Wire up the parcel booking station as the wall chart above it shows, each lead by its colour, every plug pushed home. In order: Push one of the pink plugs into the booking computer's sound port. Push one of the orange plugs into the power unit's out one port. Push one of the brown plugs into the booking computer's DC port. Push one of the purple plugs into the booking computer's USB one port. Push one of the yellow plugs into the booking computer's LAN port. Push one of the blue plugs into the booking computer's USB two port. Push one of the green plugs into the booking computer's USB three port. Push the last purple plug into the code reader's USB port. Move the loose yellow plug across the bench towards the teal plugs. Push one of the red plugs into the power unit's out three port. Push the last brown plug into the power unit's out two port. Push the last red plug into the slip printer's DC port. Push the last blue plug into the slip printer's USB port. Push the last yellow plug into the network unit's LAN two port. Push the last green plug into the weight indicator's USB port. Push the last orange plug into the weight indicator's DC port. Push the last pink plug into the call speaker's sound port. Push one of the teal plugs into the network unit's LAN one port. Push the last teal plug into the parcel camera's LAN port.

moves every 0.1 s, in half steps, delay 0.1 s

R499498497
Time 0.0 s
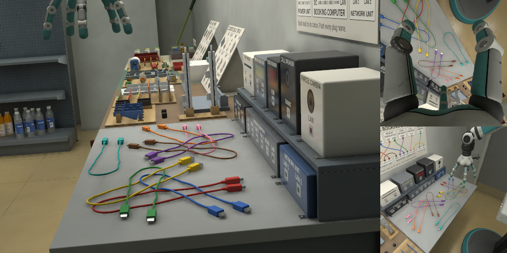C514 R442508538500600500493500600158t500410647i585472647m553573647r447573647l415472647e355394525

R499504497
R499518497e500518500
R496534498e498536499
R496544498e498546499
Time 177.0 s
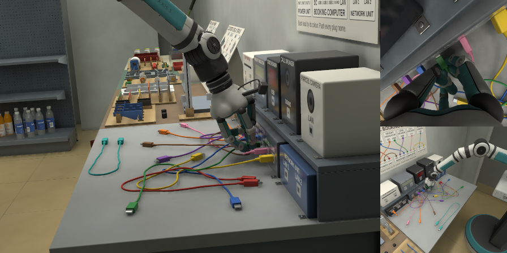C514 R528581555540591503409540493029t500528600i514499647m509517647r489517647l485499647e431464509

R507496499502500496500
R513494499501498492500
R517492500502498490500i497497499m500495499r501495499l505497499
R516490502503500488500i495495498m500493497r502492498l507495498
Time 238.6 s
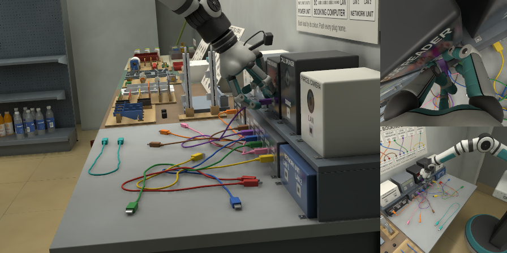C514 R537555561552585504415552492048t500528600i520481641m523525643r481529651l478487649e427455509

R484502498499502513500i502509503m501502501r500500499l502508498
Ri500509502m499502502r497502499l500505498
Ri499504502m497501502r495504499
Ri500503502m497500502r496503499
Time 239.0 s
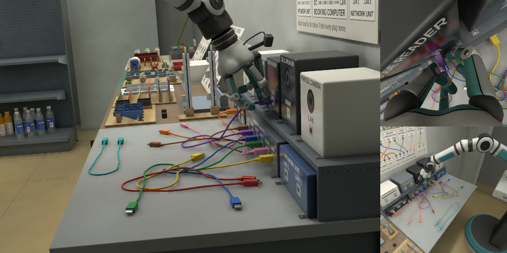C514 R535556561546589503412546493051t500528600i523490645m524528644r480530650l478493648e428456509

Rm498500502r498502498l499500499
Rr499500498
Rm499500501r500499498
Rr501498498
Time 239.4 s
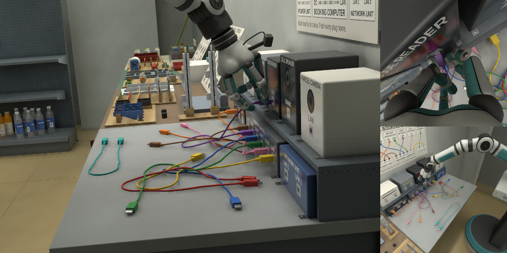C514 R535556561546589503412546493052t500528600i524492646m521528646r477532648l477493647e428456509

hold
hold
R507494499501500492500
R515494500502498486500
R503498499502498496500
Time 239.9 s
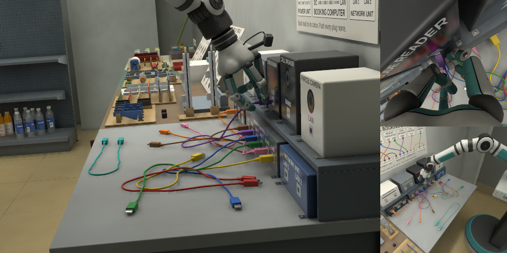C514 R536555561549587504413549493050t500528600i523492646m521528647r479530647l477493646e428455509

R486500497500500511500
R486500497500500511500
hold
R496498498499500502500
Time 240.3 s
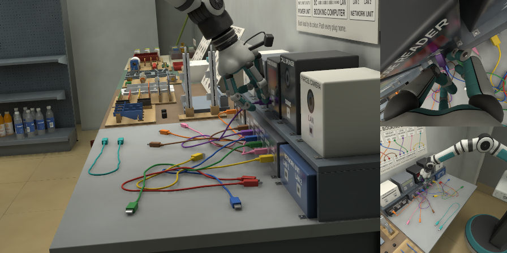C514 R535556561546589504412546492050t500528600i523492646m521528647r479530647l477493646e428456509

hold
hold
hold
hold
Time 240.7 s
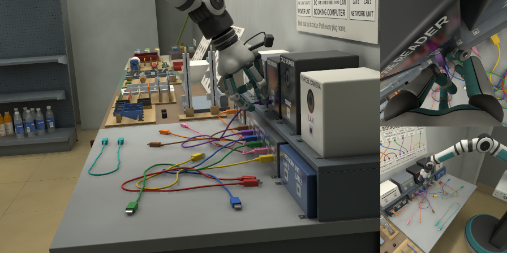C514 R535556561545589504411545492050t500528600i523492646m521528647r479530647l477493646e428456509

hold
hold
hold
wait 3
R500500500501508503500
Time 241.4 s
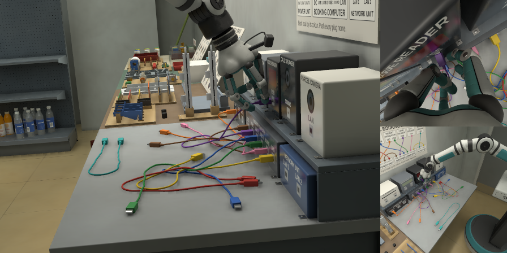C514 R535556561545589504411545492050t500528600i523492646m521528647r479530647l477493646e428456509

R501502503500516504500
R498504504500518506500
R498502504501516507500
R497500501500510504500
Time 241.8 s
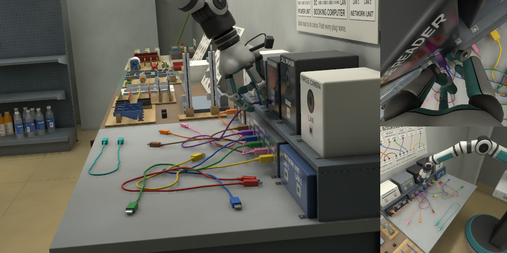C514 R535557562542591499409542502050t500528600i523492646m521528647r479530647l477493646e429461511

hold
hold
hold
Ri495502500m496496501r503495501l506502500
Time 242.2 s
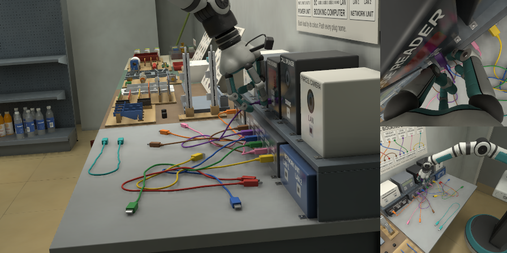C514 R535557562541591498409541504050t500528600i523492646m521528647r479530647l477493646e429462511

hold
Ri494502500m496495501r503495501l506502500
Ri494502500m497495501r504495501l506502500
Ri494502500m497495501r504495501l506502500
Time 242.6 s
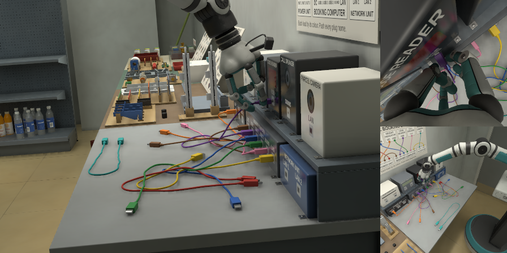C514 R535557562541591498409541504043t500528600i518494647m517524648r482525648l483495647e429462511

Ri494502500m497495501r504495501
Rm496495500r503495500l505501499
Ri494502499m496495499r503495500l508502497
Ri493502499m495494499r504494500l509502497
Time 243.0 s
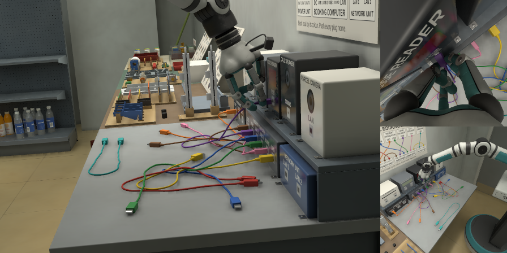C514 R535557562541591498409541504033t500528600i515495648m513518649r486519649l486496648e429462511

Ri491502497m495493498r505494499l511502495
Ri488502494m496494498r506493498l512501494
Ri489501494m496494497l511500494
hold
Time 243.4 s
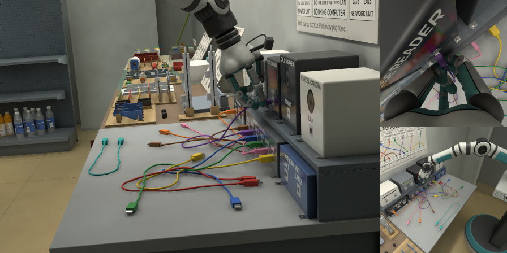C514 R535557562541591498409541504024t500528600i515496649m510513648r490513649l486496648e429462511

R500496496500498500500
R500494494500490500500
R502494490501484498500
R503494488501482498500i496501497m497497498r503496497l503501498
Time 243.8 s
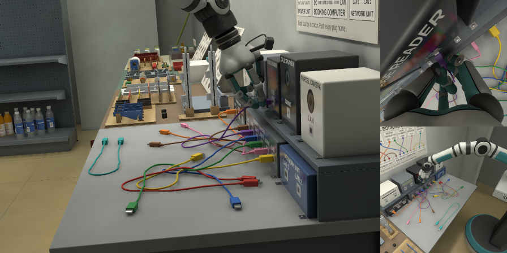C514 R535557561541591500409541500023t500528600i515496649m509512648r490512649l486496648e429460510

R502492490501484498500i495500497m495495497r505495496l504501497
R503494493i494500496m493494496r507494495l506500496
Ri491500495m492493496r509492494l508500495
Rt500500499i489501494r510492493l511500494
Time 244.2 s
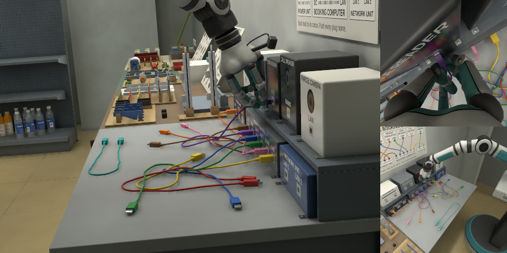C514 R535557560541591503409541492022t500528600i514495648m509511647r490512648l485496648e429459509

Ri488501494m492493495r511492493l512499494
hold
hold
hold
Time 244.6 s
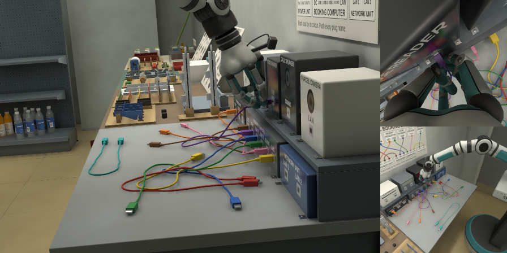C514 R535557560541591503409541492021t500528599i514495647m508510647r491511647l486495647e429459509

hold
R507490499502500496500
R512486498502500494500
R515484500502500490500
R518486499502500484500
R522486498502498479500i496501498m498498498r502498499l503500499
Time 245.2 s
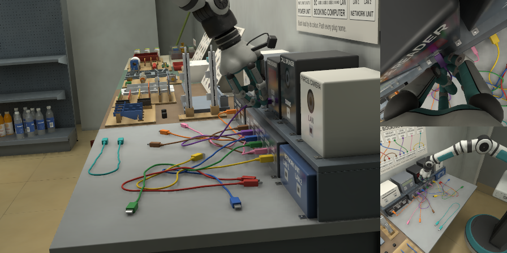C514 R536556560544590504411544493021t500528599i515495648m509511648r492511647l486496647e429458509

R520486499502498479500i493502498m497497498r503497499l506501499
R520486499502500484500i491501496m495494496r504493497l507499499
Ri489499496m495489495r503490497l508498499
Rt500500501i487497494m497487495r502487496l511497496
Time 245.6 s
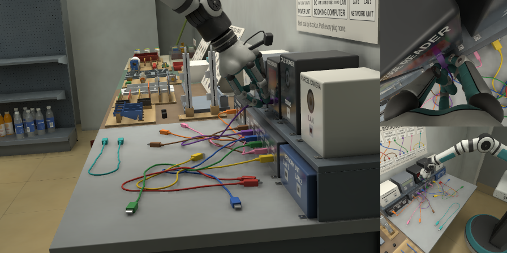C514 R537555560553585504415553492028t500528599i514498648m509517649r491517649l486498648e428455509

Ri485495493l512496494
Ri503493500m502499499r497499499l500494499
Ri504494500m504504500r495503500l496494500
Ri505497500m504504500r495503500l495495500
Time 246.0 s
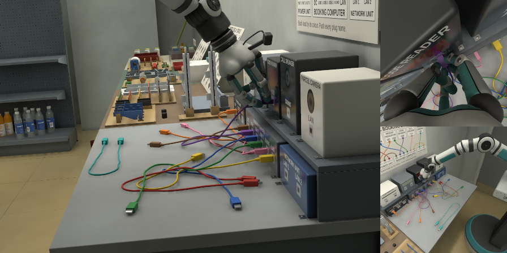C514 R538554560553585505416553493034t500528600i515492647m510521649r490521650l486493648e428455509

Ri507502501m506503500r492502500l492500502
Ri506503501m508501500r490500500l495503502
R504496500t500500499m504500500r490496500l495505502
Ri503502501m499499500r496493500l496505502
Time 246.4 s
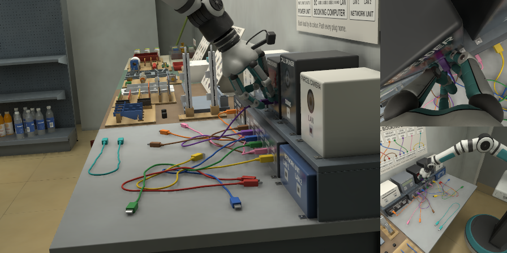C514 R539555560554584505416554493042t500528600i521496648m517523649r481523650l480496649e428456509

Ri503500501m496499500r504498500
Rt500500501i503499501m496499500r507500500l500500501
Ri503498501m497499500r507502500l503497499
Ri502497501m495498500
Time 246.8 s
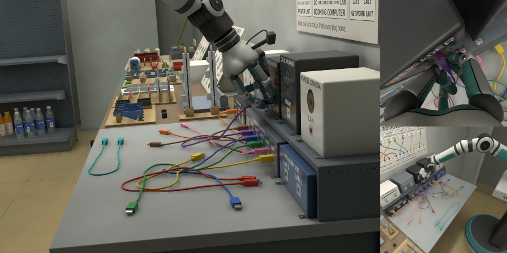C514 R539554561554584505416554493038t500528600i523496649m515523650r485521650l479497650e428456509

Ri500496501m493498499r507501500l502497499
Ri499495500m491497498r509502499l502497499
Ri503489499m496502499r503506500l497491500
Rm499506500r501508500l497490500
Ri503489499m500507499r500508499l497489499
Ri503490499m501507499r498506499l497490499
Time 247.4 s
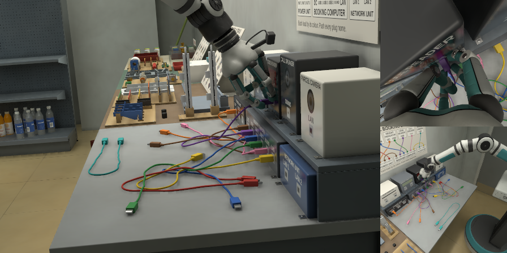C514 R539555561554584505416554493042t500528600i524492647m514525650r486527651l480493648e428456509

Ri502492499m504503500r496500500
Ri501494500m503499501r497497501l496494499
hold
hold
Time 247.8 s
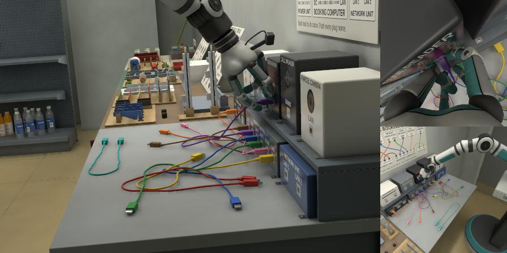C514 R539555561554584505416554493046t500528600i524490645m517528650r482528651l479490645e428456509

hold
hold
hold
R482480497
R463466496503502499500
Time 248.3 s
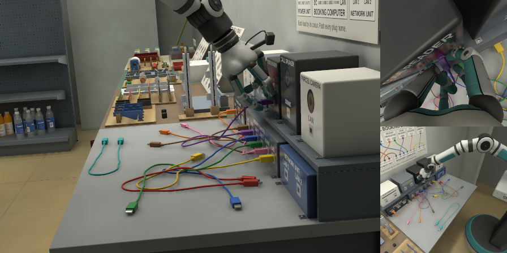C514 R538555560554584505416554493045t500528600i524490645m517527651r482526651l478489645e427454508

R457456493511516500500i499505501m501499499r500499499l500505501
R462456493522534505500m502500499r498502499
R472468495524538505500m504503499r496504499
R486486497514522503500m504503499r496504499
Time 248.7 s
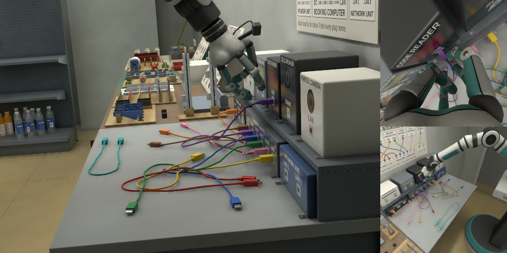C514 R531546560554584505416553512045t500528600i524491647m518527650r482526650l477492646e422444507

Rm503502499r497503499
Rm501500498r499501498
Rr500499498
R494496498504506502500m499499498r501498498
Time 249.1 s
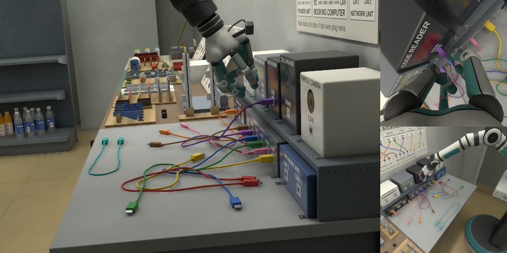C514 R530546560553585505416551519050t500528600i523492646m521528648r479529648l477492646e421444507

R487492495514524503500r501499499
R479490494526542506500
R473490493533556509500
R469496492537566511500
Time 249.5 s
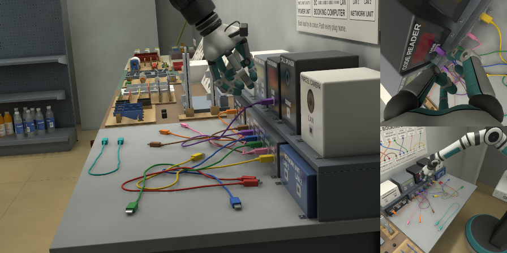C514 R527545559551586505421545543048t500528600i523492646m520527646r480528647l477492646e420441506

R469498492537568511500
R470500490537568511500
R470500490537570511500
R470502490534570512500
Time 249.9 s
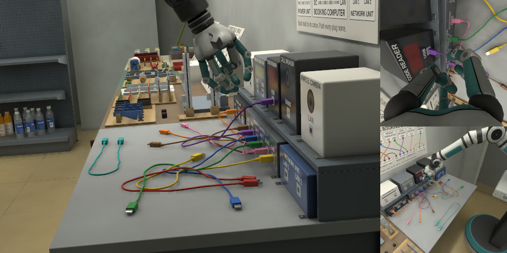C514 R521545557546588504452522585048t500528600i523492646m520527646r480528647l477492646e418438505

R469502492532570511500
R469504492532572511500
R469502492532572511500
R469502492530572510500
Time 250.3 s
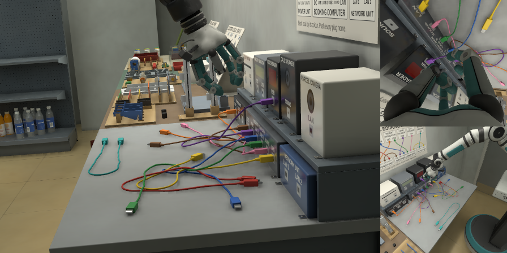C514 R514546556541591503501497600048t500528600i523492646m520527646r480528647l477492646e416436504

R469502492529572509500
R470504490529572509500
R471506491528574511500
R471506491526574511500
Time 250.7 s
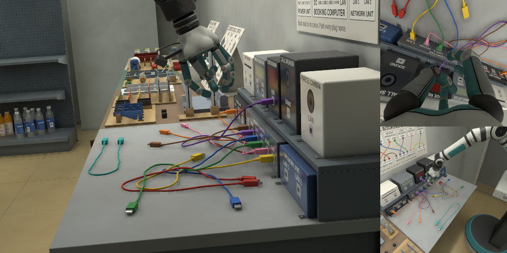C514 R508547554535593502553478582048t500528600i523492646m520527646r480528647l477492646e414434504

R471510492524574510500
R473512493524574510500
R475514492524574510500
R476516490521576511500
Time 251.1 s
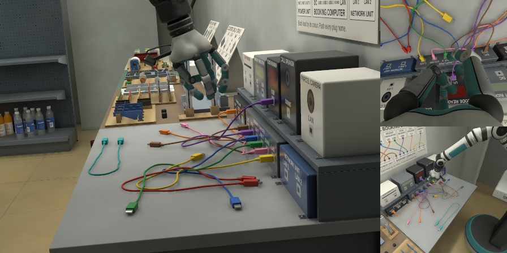C514 R502550553529596501588473538048t500528600i523492646m520527646r480528647l477492646e414433503

R480520492520576510500
R483522495518576509500
R484524496518576509500
R484522496516576509500
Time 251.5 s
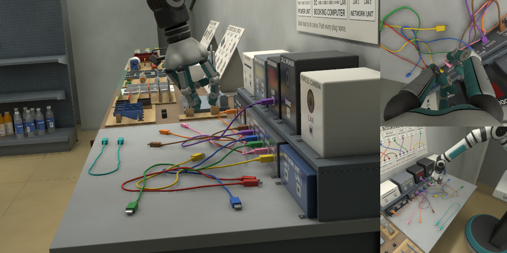C514 R498555552522597500596478481048t500528600i523492646m520527646r480528647l477492646e415435504

R485524494516576509500
R487526495514576508500
R487526495514578508500
R487524495511578509500
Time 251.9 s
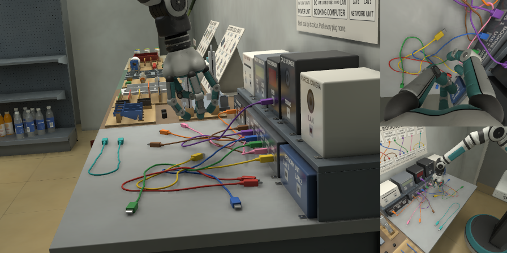C514 R496561551516599500571488430048t500528600i523492646m520527646r480528647l477492646e418438505

R487524495511578509500
R487524495510578508500
R487524495508578507500
R487526495507576509500
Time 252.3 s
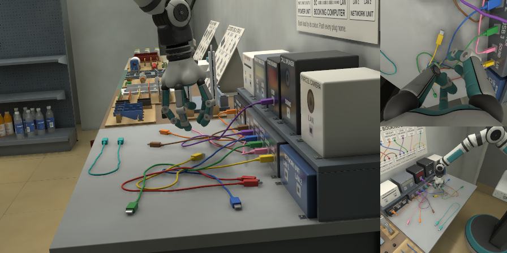C514 R493566551510600500521498402048t500528600i523492646m520527646r480528647l477492646e420441506

R487524495507576509500
R487524495505578509500
R489524495503578508500
R489522495501570507500
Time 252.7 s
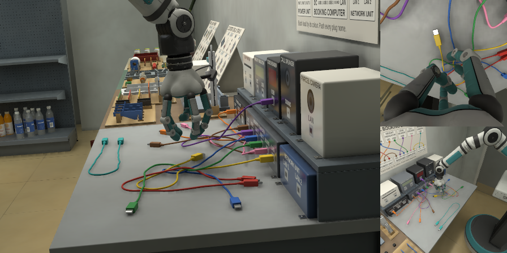C514 R490572550503600500465501406048t500528600i523492646m520528646r480528647l477492646e422445507

R493512497500540504500
R496502498502512501500
hold
hold
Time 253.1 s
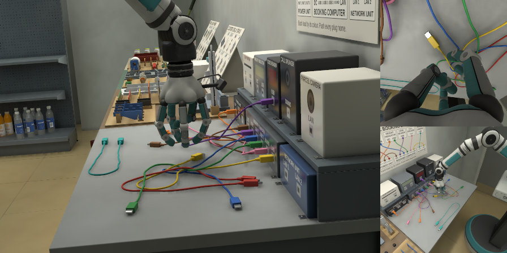C514 R489575550500600501442501418048t500528600i523492646m520528646r480528647l477492646e423446507

hold
Rm497495501r503495501
hold
Rm497495501r503495501
Rm496495500r504494500
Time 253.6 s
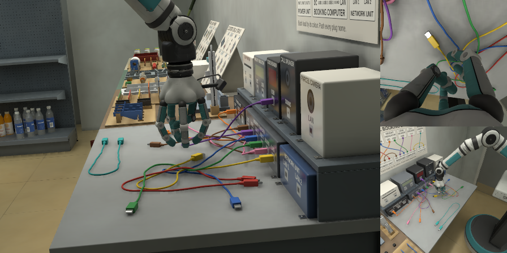C514 R489575550500600501443501418043t500528600i523492646m518524647r482524648l477492646e423446507

Rm495494499r505493499
Rm495494499r505494498
hold
hold
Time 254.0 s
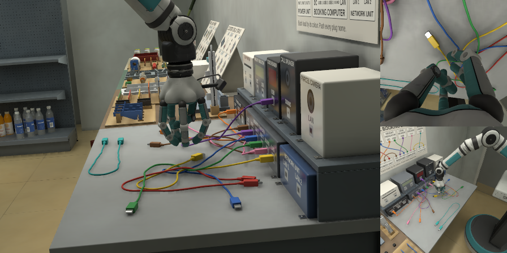C514 R489575550500600501443501418031t500528600i523492646m513518647r487518647l477492646e423446507

hold
R511520520500504500500
R525542540500508500500
R521552534
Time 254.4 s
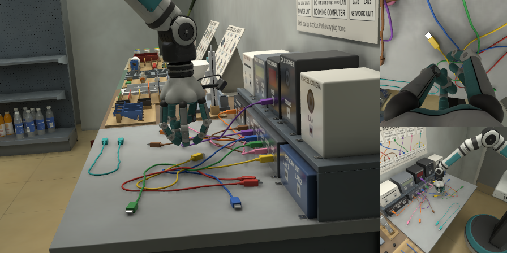C514 R491578553500600501441501419029t500528600i523492646m512516647r488517646l477492646e425453510

R510544513
R500532500
R499520497
hold
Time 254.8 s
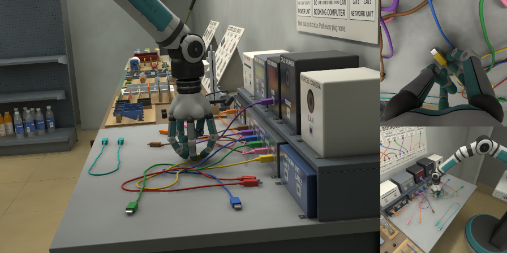C514 R493587556500600500440500420029t500528600i523492646m512516647r488517646l477492646e428459512

R499500497
hold
hold
R498498499
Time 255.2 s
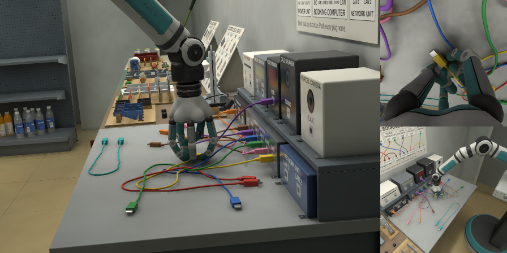C514 R493588556500600501440501420029t500528600i523492646m512516647r488517646l477492646e428459511

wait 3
Ri494502500l506502500
hold
Rl506502500
Ri494502500l506502500
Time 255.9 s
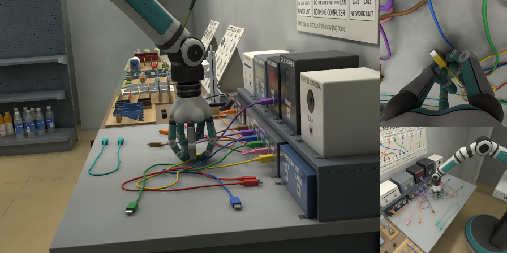C514 R493588556500600501440501420029t500528600i519494647m512516647r488517646l482494647e428459512

Ri494502500l506502500
Ri494502500
Ri495502499l505502499
Rt500500499i493502498l507502498
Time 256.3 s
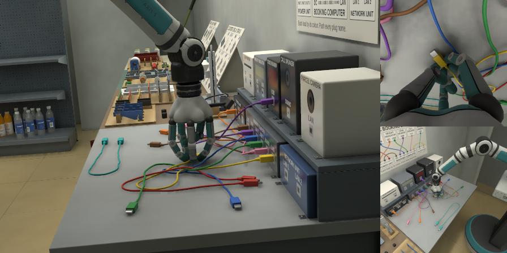C514 R493588556500600501440501420029t500528600i515495648m512516647r488517646l485496648e428459512

Ri492502497
Ri491501497l509501497
Ri489501495l511501495
Rt500500501i488501494l512501494
Ri488500494l511500494
hold
R496486498500498500500
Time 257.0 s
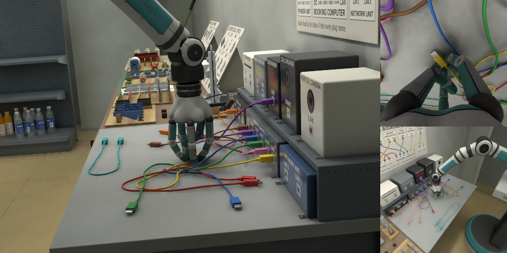C514 R493588556500600501440501420029t500528600i514496648m512516647r488517646l486496648e428459512

R494464498500492500500
R491446501500482500500
R483440504500474500500
R480440507500466500500
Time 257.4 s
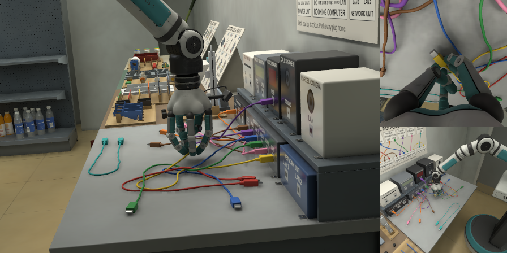C514 R492580556500600500447500415029t500528600i513496648m512516647r488517646l486496648e425453510

R477442508500464500500
R475444507500464500500
R472446506500464500500
R466460510498464499500
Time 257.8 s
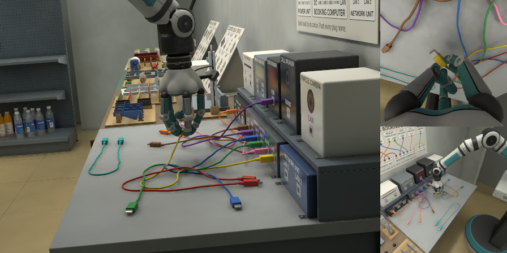C514 R487568558500600501471501404029t500528600i513496648m512516647r488517646l486496648e419444509

R457482515498464499500
R450504516499464502500
R450516516499464502500
R448522516499464502500
